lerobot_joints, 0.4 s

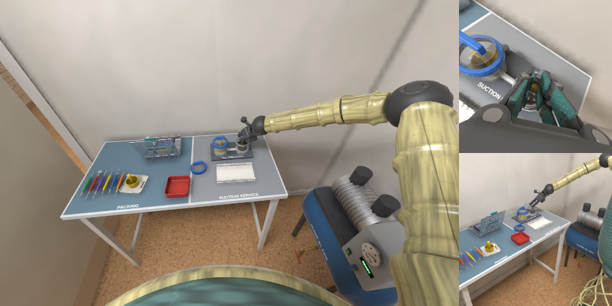R joints 103 27 51 90 -119 -26 -118, 943 -53 113, 59 31 -75, 46 -89 -1, 14. Torso joints 761. Camera 133 1 754, 73 2 -69, 2 -100 0
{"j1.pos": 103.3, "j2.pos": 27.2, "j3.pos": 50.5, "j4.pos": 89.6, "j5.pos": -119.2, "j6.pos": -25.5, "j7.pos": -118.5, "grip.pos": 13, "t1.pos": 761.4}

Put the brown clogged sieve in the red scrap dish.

{"j1.pos": 107.6, "j2.pos": 27.6, "j3.pos": 50.3, "j4.pos": 91.5, "j5.pos": -114.1, "j6.pos": -26.6, "j7.pos": -121.5, "grip.pos": 0, "t1.pos": 760.2}
